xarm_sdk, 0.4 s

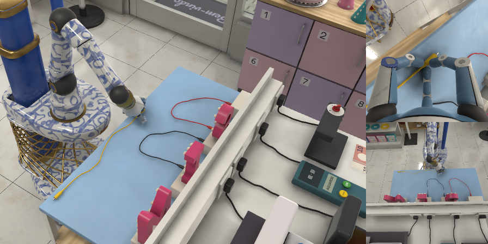R 391 96 7, 1 54 -84, 87 41 27, 12, tips 0 -16 132, 12 7 133, -11 7 133. Base. Camera 1065 -895 1225, -30 62 -72, 86 50 8
arm.set_servo_cartesian([390.8, 95.8, 7.0, 162.2, -28.0, 123.5])
arm.set_gripper_position(74)
arm.move_thumb(0.0, -15.6, 132.5)
arm.move_index(11.6, 7.0, 132.7)
arm.move_middle(-11.5, 6.9, 132.9)
base.move(0.0, 0.0, 0.0)

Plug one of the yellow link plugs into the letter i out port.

arm.set_servo_cartesian([391.1, 95.9, 12.8, 161.9, -28.0, 123.7])
arm.set_gripper_position(21)
arm.move_thumb(0.0, -8.4, 132.5)
arm.move_index(12.1, 7.0, 132.3)
arm.move_middle(-6.4, 3.9, 132.7)
base.move(0.0, -0.1, 0.0)
